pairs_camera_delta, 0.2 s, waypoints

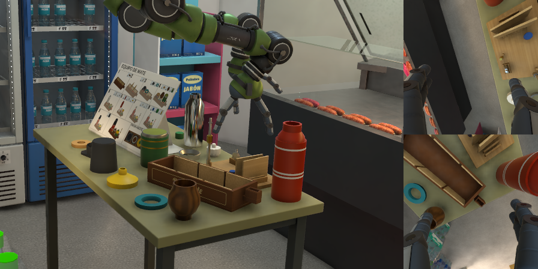R 113 -16 1680, -5 96 28, 99 1 14, 126, tips 0 -75 146, 12 74 147, -12 74 147. L 175 -113 1953, 43 85 31, -89 45 1, 126, tips 0 75 145, 12 -74 147, -12 -74 147. Base. Camera 666, 5 -96 -28

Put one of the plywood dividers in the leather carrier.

R: position x=+1 y=+1 z=-1 rotation rx=+0.0 ry=+0.0 rz=+0.0 | L: position x=+1 y=+0 z=-1 rotation rx=+0.0 ry=+0.0 rz=+0.0 | base forward=+17 left=-50 turn_left=-0.1
